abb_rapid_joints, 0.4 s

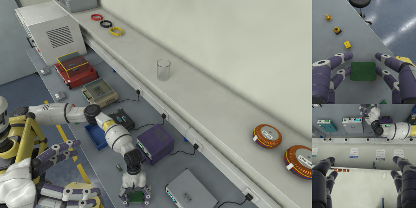R joints 132 59 -60 114 -84 97 131, 540 -363 683, 84 23 -50, -31 95 -8, 202, tips 29 -117 235, 29 116 235, -29 116 235, -29 -116 235. L joints 91 -9 -87 58 -74 71 -130, 699 -331 38, -11 -44 -89, -97 24 0, 78, tips 29 52 235, 29 -52 234, -29 -54 234, -29 51 235. Torso joints 572. Camera 733 -704 1350, 18 66 -73, 97 -26 0
T_ROB_R: MoveAbsJ [132.5,58.8,-60.2,114.0,-83.9,96.7,131.4], vmax, fine, tool0;
T_ROB_R: g_MoveTo 201.7;
T_ROB_R: Set_thumb [29.5,-116.6,234.6];
T_ROB_R: Set_index [29.5,116.4,234.7];
T_ROB_R: Set_middle [-29.5,116.4,234.7];
T_ROB_R: Set_ring [-29.5,-116.4,234.7];
T_ROB_L: MoveAbsJ [90.8,-9.3,-87.4,57.5,-73.8,71.1,-129.7], vmax, fine, tool0;
T_ROB_L: g_MoveTo 77.9;
T_ROB_L: Set_thumb [29.5,51.5,234.6];
T_ROB_L: Set_index [29.5,-52.0,234.4];
T_ROB_L: Set_middle [-29.5,-53.6,234.1];
T_ROB_L: Set_ring [-29.5,51.5,234.8];
Set_torso [571.8];

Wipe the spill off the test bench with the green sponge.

T_ROB_R: MoveAbsJ [132.4,58.8,-60.2,114.0,-83.9,96.7,131.4], vmax, fine, tool0;
T_ROB_R: Set_middle [-29.5,116.3,234.7];
T_ROB_L: MoveAbsJ [90.8,-1.9,-88.4,74.1,-75.8,67.5,-120.6], vmax, fine, tool0;
T_ROB_L: g_MoveTo 78.0;
T_ROB_L: Set_thumb [29.5,52.3,234.6];
T_ROB_L: Set_index [29.5,-52.3,234.9];
T_ROB_L: Set_middle [-29.5,-49.5,234.8];
T_ROB_L: Set_ring [-29.5,47.6,234.2];
